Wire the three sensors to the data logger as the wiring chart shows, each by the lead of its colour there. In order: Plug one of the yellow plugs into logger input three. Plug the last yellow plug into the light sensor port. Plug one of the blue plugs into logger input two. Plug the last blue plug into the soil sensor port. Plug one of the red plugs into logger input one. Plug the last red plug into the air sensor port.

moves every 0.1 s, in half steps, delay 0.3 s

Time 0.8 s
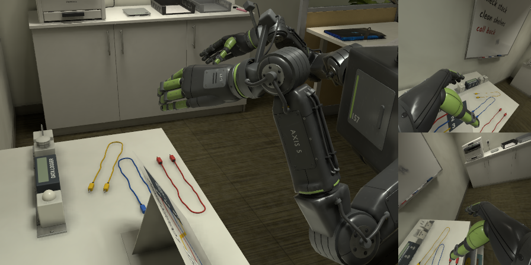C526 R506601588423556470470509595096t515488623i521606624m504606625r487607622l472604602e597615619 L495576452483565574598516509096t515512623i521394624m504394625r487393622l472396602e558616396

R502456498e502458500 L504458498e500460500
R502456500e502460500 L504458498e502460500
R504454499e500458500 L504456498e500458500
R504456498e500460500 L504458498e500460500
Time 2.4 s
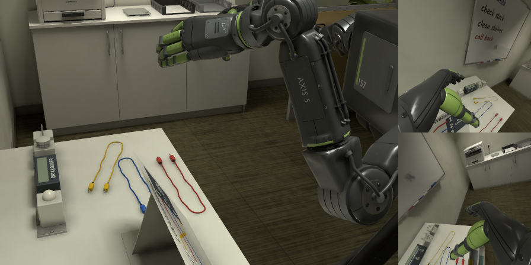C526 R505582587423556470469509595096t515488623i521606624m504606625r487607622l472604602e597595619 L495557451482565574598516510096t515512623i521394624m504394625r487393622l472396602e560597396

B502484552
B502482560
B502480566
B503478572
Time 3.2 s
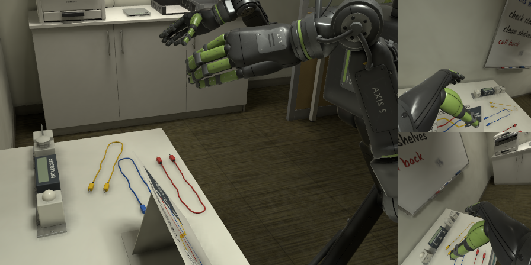C526 R474582557437556446440509579096t515488623i521606624m504606625r487607622l472604602e551595618 L510557425459565564590516541096t515512623i521394624m504394625r487393622l472396602e589597395

B503478574
B503479569
B502481562
B502483555
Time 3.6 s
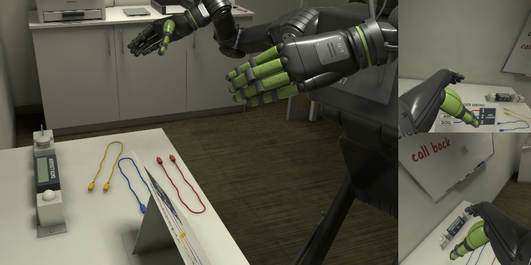C526 R459582531452556433423509563096t515488623i521606624m504606625r487607622l472604602e520595607 L525557411445565553578516561096t515512623i521394624m504394625r487393622l472396602e609597399

B501486546
B501489535
B501493524
B501496513
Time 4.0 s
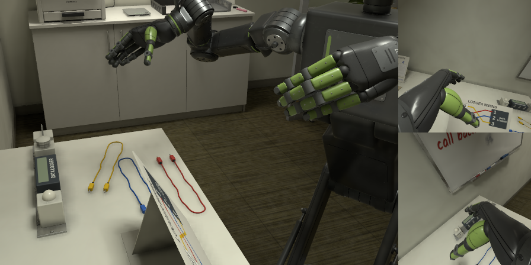C526 R452582510464556426413509549096t515488623i521606624m504606625r487607622l472604602e499595596 L537557403437565543566516573096t515512623i521394624m504394625r487393622l472396602e622597406

hold
hold
hold
hold
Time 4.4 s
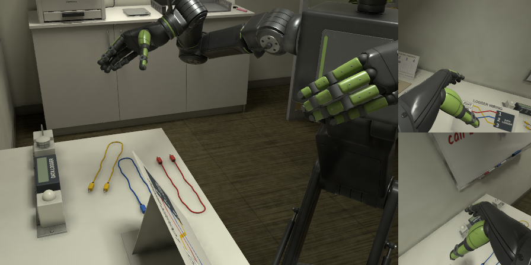C526 R451582504467556424411509545096t515488623i521606624m504606625r487607622l472604602e494595592 L541557400435565540562516576096t515512623i521394624m504394625r487393622l472396602e626597408

hold
hold
hold
hold
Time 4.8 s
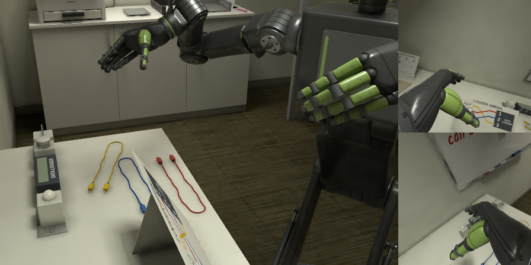C526 R451582504467556424411509545096t515488623i521606624m504606625r487607622l472604602e494595592 L541557401435565540563516576096t515512623i521394624m504394625r487393622l472396602e625597408

hold
Ri499500500m500493500r500499500
Ri497500500m500467494r500480501l501492504
Ri495500500m501445473r501448487l503463506
Rm502451457r502438457l507439486
Ri497500500m502474462r502461448l506448460
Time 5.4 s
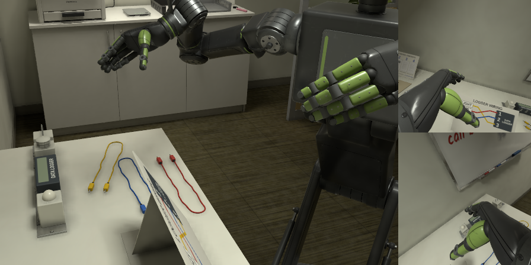C526 R451582504467556424411509545096t515488623i520606624m504601625r487605622l472604602e494595592 L541557401435565540563516576096t515512623i521394624m504394625r487393622l472396602e625597408

Rm501493480r502488463l504476456
Rm500498493r501499488l500497472
Rm500500495r500500498l500500492
R502500501t500505501i500491501m500500496r500500497l500501496
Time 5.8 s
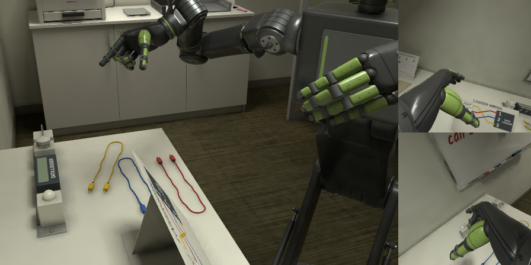C526 R451582504467556424411509545072t515488623i516605624m506544581r490540575l479538578e494595592 L541557401435565540563516576096t515512623i521394624m504394625r487393622l472396602e625597408

R496516505503498500500t500512501i500484501
R488536509506494499500t500515501i500485501
R481554511508490499500t500513500i500487500
R476566514510490497500t500512500i500488500
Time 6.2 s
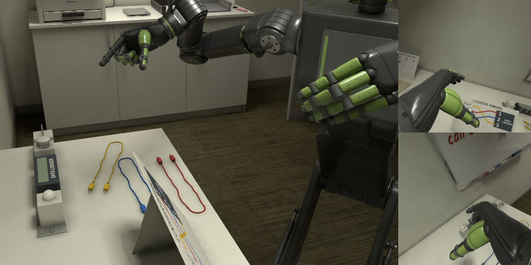C526 R451582504467556424411509545065t515491624i515599625m506544575r490540568l479539561e495596592 L541557401435565540563516576096t515512623i521394624m504394625r487393622l472396602e625597408

R472580516512488497500t500512500i500495500e542530521
R470590519512488497500t500505500i500496500e544522525
R467598520514486498500t500504500e541518522
R466598521514486498500t500499500i500499500e530512516
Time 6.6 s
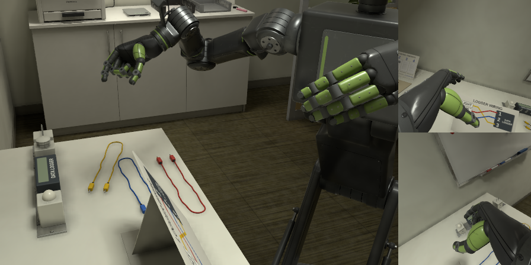C526 R446596507474562426408508539038t515509624i515581625m506544575r490540566l478539559e503604596 L541557401435565540563516576096t515512623i521394624m504394625r487393622l472396602e625597408

R466600521516486500500t500506500i500493500m500500499r500500499l500500499e520504513
R467600520516484500500t500502500i500499500m500500499l501500500e511498509
R465598518516484500500t500508499i500493499l501500500e500494503
R464598520517484501500t500499500i500503500m500500501e490490500
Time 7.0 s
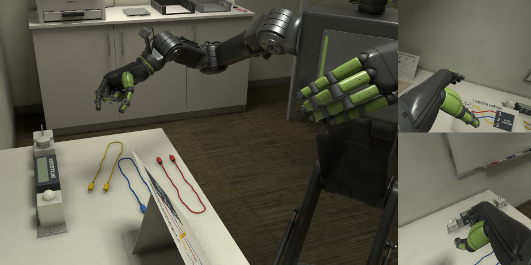C526 R439618511483570431405506530033t515513624i515579625m506544574r490540566l478539559e510606599 L541557401435565540563516576096t515512623i521394624m504394625r487393622l472396602e625597408

R464598520517484501500e481488495
R467596520516484502500e475486490
R469590517516486502500
R474582513515488504500
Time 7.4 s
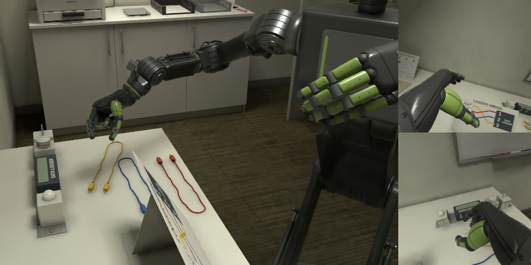C526 R431641516492579439402503518027t515518624i515576625m506544574r490540566l479540559e508604600 L541557401435565540563516576096t515512623i521394624m504394625r487393622l472396602e625597408

R481568511510490503500
R488556509509492502500
R496542505
R500528503502498501500
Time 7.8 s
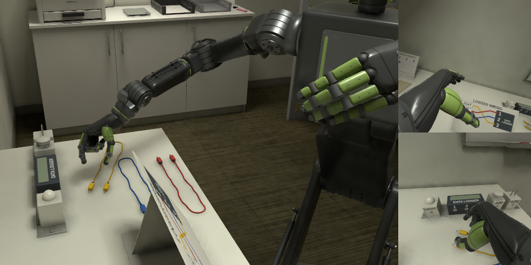C526 R425661519497585447400501507030t515515624i515578625m506544575r490540566l479540559e503603596 L541557401435565540563516576096t515512623i521394624m504394625r487393622l472396602e625597408

R502514501
hold
hold
hold
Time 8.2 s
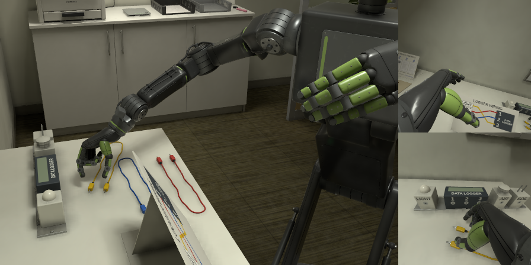C526 R424670520498586449400500503030t515515624i515578625m506544575r490540566l479540559e502605594 L541557401435565540563516576096t515512623i521394624m504394625r487393622l472396602e625597408

hold
hold
R504494501
hold
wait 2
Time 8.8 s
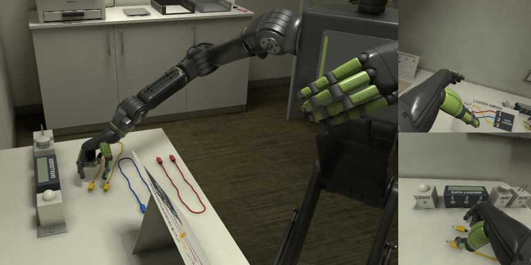C526 R424670520498586449400500503030t515515624i515578625m506544575r490540566l479540559e502605594 L541557401435565540563516576096t515512623i521394624m504394625r487393622l472396602e625597408

R494508501502498501500t500505500i500495500
R488520499503496502500
R488524499502496501500t500505500i500495500
R493524499500496500500t500504500i500495500
R499520502t500504500i500495500
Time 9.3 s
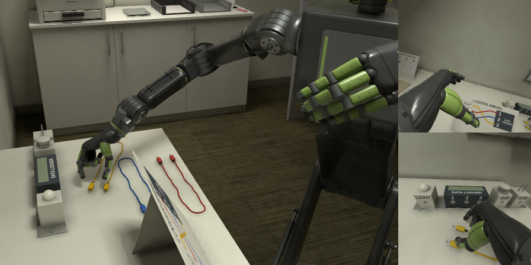C526 R423672520498587450400500502027t515518624i515576625m506544575r490540566l479540559e500605592 L541557401435565540563516576096t515512623i521394624m504394625r487393622l472396602e625597408

R502516501502500501500t500504500i500495500
Rt500504500i500495500
Rt499505500i499495500
Rt499505500i500495500
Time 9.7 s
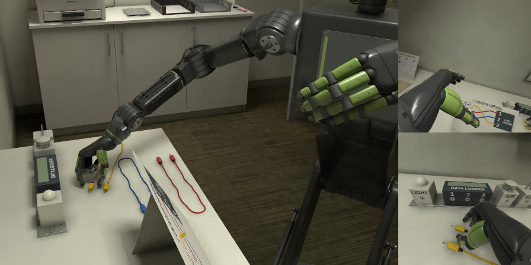C526 R422677519500587450400500500019t516523625i516570625m506544575r490540566l479540559e499606590 L541557401435565540563516576096t515512623i521394624m504394625r487393622l472396602e625597408

Rt498506500i500495500
Rt498506500i500494500
Rt498507499i500494500
Rt498508499i501494500
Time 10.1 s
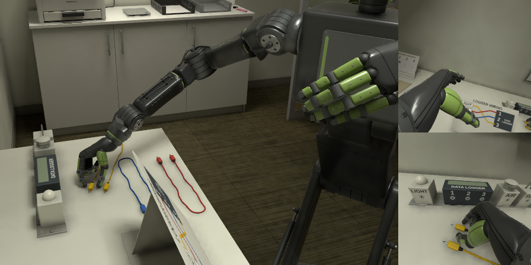C526 R422677519499587451400499500013t517525625i515564626m506544575r490540566l479540559e499606590 L541557401435565540563516576096t515512623i521394624m504394625r487393622l472396602e625597408

Rt498507499i501494500
Rt498506500i501494500
R503502502t498506498i501494498m500500499
Rt499514495i502487494m500500497r500501498l500500498
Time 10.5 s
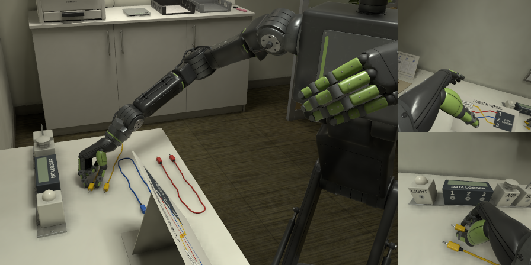C526 R422677519499587451400499500005t517531625i516557626m506544575r490540566l479540559e499606590 L541557401435565540563516576096t515512623i521394624m504394625r487393622l472396602e625597408

Rt500521492i504480491r500500497
Rt500523491i504480490m500500497r500500497l500500497
Ri504480491m500500497r500500497
R503492502t500522492m500500497r500500497l501500498
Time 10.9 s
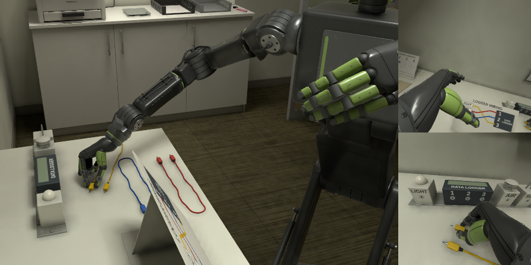C526 R422677519499587451400499500002t517532625i516555625m506544573r490540564l479540558e499607590 L541557401435565540563516576096t515512623i521394624m504394625r487393622l472396602e625597408

R503476502500502500500i504479491m500500497r500500497l501501498
R503462500500508500500t500519494i503482493m500500497r500500497l500501498e505494509
R504458501500514500500t500512497i502488496m500500497l500500498e514504508
R503462505500520500500t500510497i502490496m500500497r500501497l500500498e522520504
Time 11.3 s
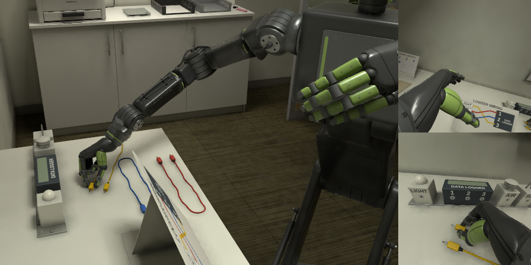C526 R422677520499587451400499500001t517533624i516555625m506544569r490540561l479540555e499606591 L541557401435565540563516576096t515512623i521394624m504394625r487393622l472396602e625597408

R501468508499526502500i502489496m500500497l500501498e524532499
R500474510499530502500m500500497
R500478510499534502500m500501498r499501499l500501499
R497482510500536500500
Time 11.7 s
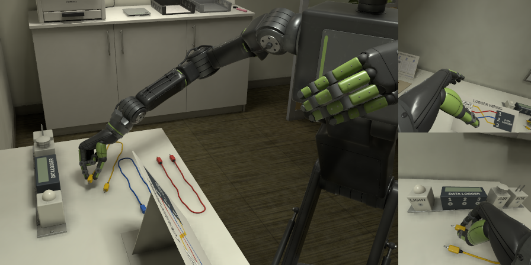C526 R421669521493587452401499513002t516533624i516556626m506544565r491541557l479540552e504609592 L541557401435565540563516576096t515512623i521394624m504394625r487393622l472396602e626597408

R496486512500536500500r499502499
R496490515497536500500t501510497
R493490515499536502500
R489488517500534500500
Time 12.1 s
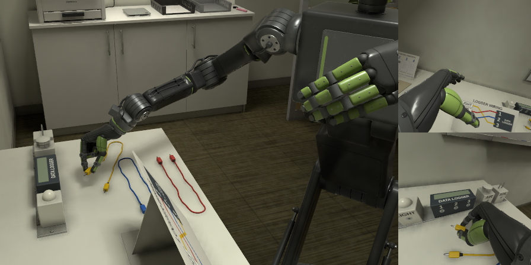C526 R420665523480587455407499538003t516533624i516556626m506545563r490542556l478542551e508618588 L541557401435565540563516576096t515512623i521394624m504394625r487393622l472396602e625597408

R487488520500534500500e491514473
R486492522500536500500e488514470
R485494519500536500500e487516465
R485496516500536500500e487514459
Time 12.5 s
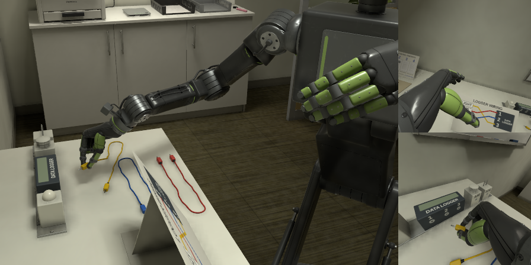C526 R417663527469586460420499561003t516532624i516556626m506545563r490543556l478542551e508623582 L541557401435565540563516576096t515512623i521394624m504394625r487393622l472396602e625597408

R486498514500536500500e485512458
R489502511500534500500
R490506510500530500500
R492508507500526500500
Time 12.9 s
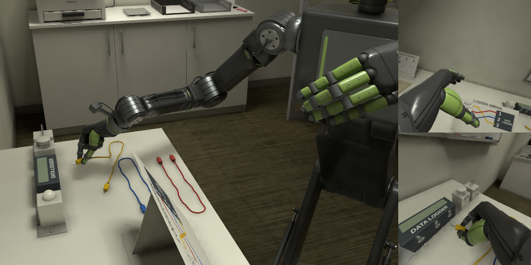C526 R413662531459586470440499580003t517532624i516556626m506545563r490543556l478542551e505626574 L541557401435565540563516576096t515512623i521394624m504394625r487393622l472396602e625597408

R493512505500522500500
R495514503500518500500
R496516502501512498500
R497512500500506500500
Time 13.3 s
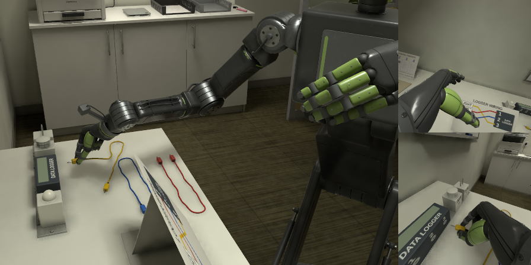C526 R410664533454586479458499591003t517532624i516556626m506545563r490543556l478542551e503629566 L541557401435565540563516576096t515512623i521394624m504394625r487393622l472396602e625597408

R498504499
R498498499
R498496499500500500500
hold
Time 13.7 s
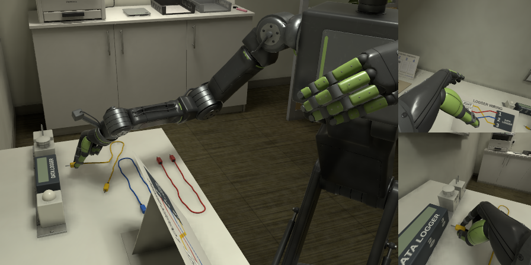C526 R409668533453587483465499594003t517532624i516556626m506545563r490543556l478542551e502629562 L541557401435565540563516576096t515512623i521394624m504394625r487393622l472396602e625597408

R500496500
Rt502510497
hold
hold
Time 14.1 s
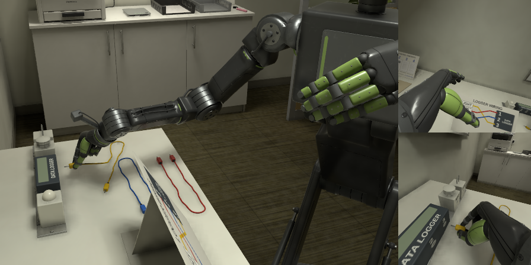C526 R408668533453587483466499594003t517532624i516556626m506545563r490543556l478542551e502629562 L541557401435565540563516576096t515512623i521394624m504394625r487393622l472396602e625597408

hold
R498496496501504498500
R493496492501510496500
R493496492501510496500
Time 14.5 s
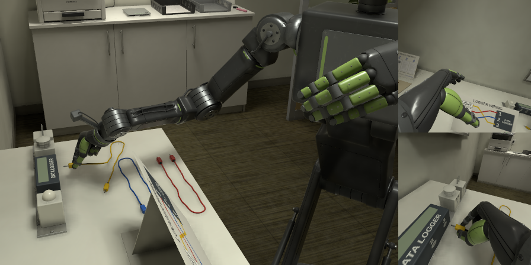C526 R408668533453587483465499594003t518532624i516555626m506545563r490543556l478542551e502629561 L541557401435565540563516576096t515512623i521394624m504394625r487393622l472396602e625597408

R495494493502508497500
R494494495501504498500
R490496497
R490496497
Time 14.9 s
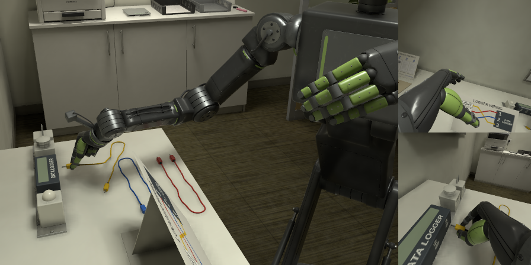C526 R406668531454588487471499596003t518532624i516555626m506545563r490543556l478542551e499628556 L541557400435565540563516576096t515512623i521394624m504394625r487393622l472396602e625597408

R490496497
R494496498
R495494496t502512496i502487495
Rt503515496i503485494
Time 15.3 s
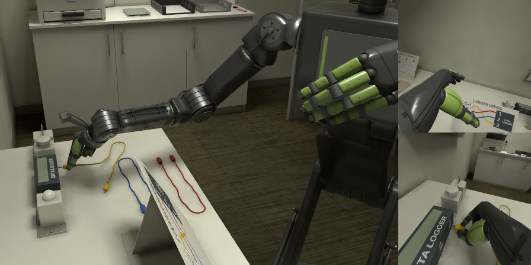C526 R404668530455588488472499596003t517532624i516555626m506545563r490543556l478542551e497627554 L541557401435565540563516576096t515512623i521394624m504394625r487393622l472396602e625597408

Rt503517495i503483493
Rt504519494i503481492
Rt504521493i503479491
Rt504521492i503478490
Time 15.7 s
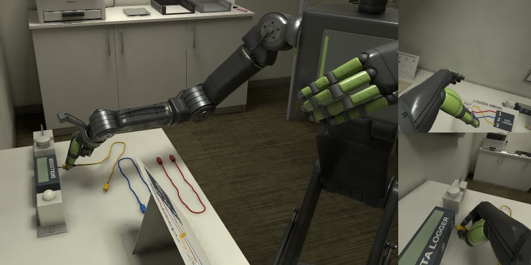C526 R403667530455588488472499596002t516533624i517555626m506545563r490543556l478542551e497627553 L541557401435565540563516576096t515512623i521394624m504394625r487393622l472396602e625597408

Ri501477489
R500498497t504520493
hold
R502496501
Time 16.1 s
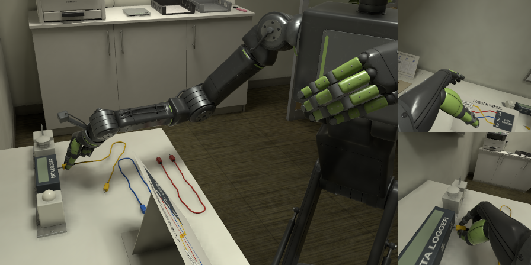C526 R403668530455588488472499596001t516534624i519556626m506545563r490543556l478542551e496627553 L541557401435565540563516576096t515512623i521394624m504394625r487393622l472396602e625597408

Rt505521492i503478490
Rt505518494i503481492
Rt505520493i503479491
Rt505521492i503478490
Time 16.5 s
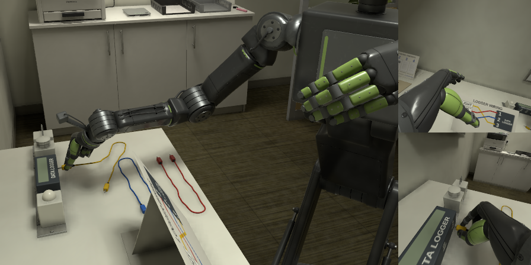C526 R403668530455588487472499596002t516533624i517555626m506545563r490543556l478542551e496627553 L541557401435565540563516576096t515512623i521394624m504394625r487393622l472396602e625597408

Ri504479490
R500496500499500502500
R497496498
R495496496
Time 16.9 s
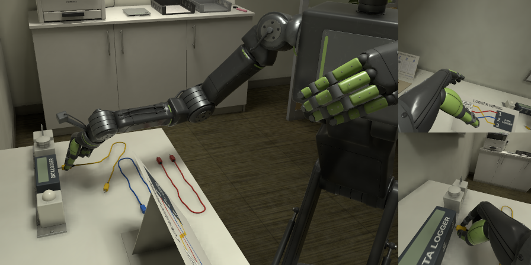C526 R403668530455588487472499596002t517533624i517555626m506545563r490543556l478542551e496627553 L541557401435565540563516576096t515512623i521394624m504394625r487393622l472396602e625597408

R494494495499500502500
R492494497
Rt507521493
hold
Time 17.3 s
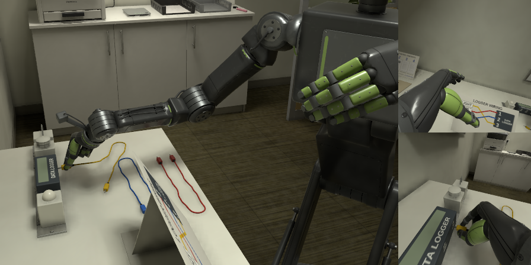C526 R402668529455588487472500596002t516533624i517555626m506545563r490543556l478542551e496626552 L541557401435565540563516576096t515512623i521394624m504394625r487393622l472396602e625597408

hold
hold
R500496500t504511497i501489496
R506498502500500500500t500500499i500499500
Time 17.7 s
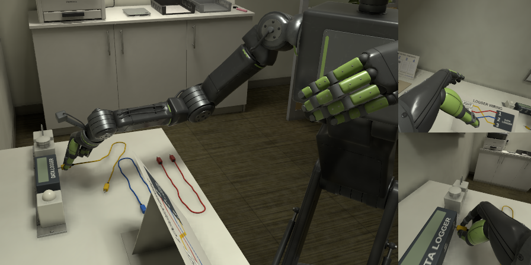C526 R402667529455588487472500596002t516533624i517555626m506545563r490543556l478542551e496626552 L541557401435565540563516576096t515512623i521394624m504394625r487393622l472396602e625597408

R513498506t500498500i500502500
R524498509t500496500i500504500
R527504508t500496500i500504500
R523510506i500503500
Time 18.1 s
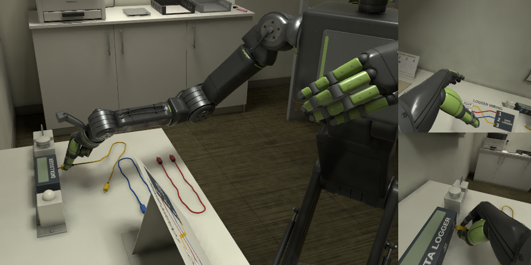C526 R403667529455588487472500596004t516532624i516557626m506545563r490543556l478542551e497627553 L541557400435565540563516576096t515512623i521394624m504394625r487393622l472396602e625597408

R514508501t500501500i500504500m500501503r500499502l500500502e502502507
Ri499503500m500498507r500498506l500499504
Rm500499504r500499504l501497504
R502496501t499501500m500499506r500499503l501498505
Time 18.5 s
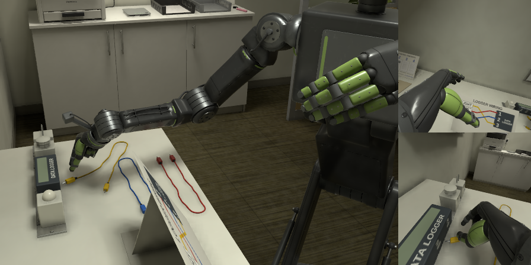C526 R407669531455588487472500596010t516528624i516561626m506545563r490543556l478542551e499629556 L541557401435565540563516576096t515512623i521394624m504394625r487393622l472396602e626597408

Rm500500505r500498503l500500503
Rm500500505r500498503l500500503
Rt500495500i500505500r500500502
Rt500485500i499515500r500500502
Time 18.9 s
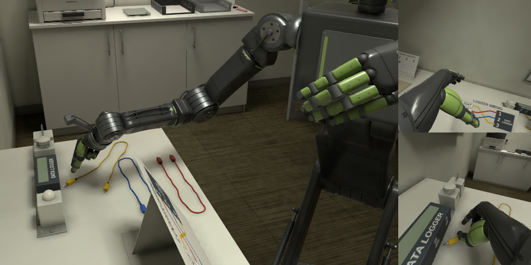C526 R407670531455588487472500596009t515530624i515563626m506544570r490541561l479539557e499628557 L541557401435565540563516576096t515512623i521394624m504394625r487393622l472396602e625597408

Rl501500501
Rr500501502
hold
hold
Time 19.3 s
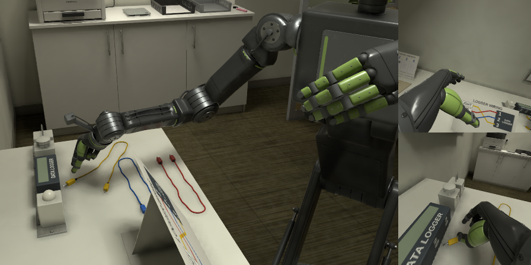C526 R407669531455588487472500596023t515521625i515573626m506544574r490539564l478539559e499628557 L541557401435565540563516576096t515512623i521394624m504394625r487393622l472396602e625597408

hold
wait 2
R504492501
R504486501
R506474502
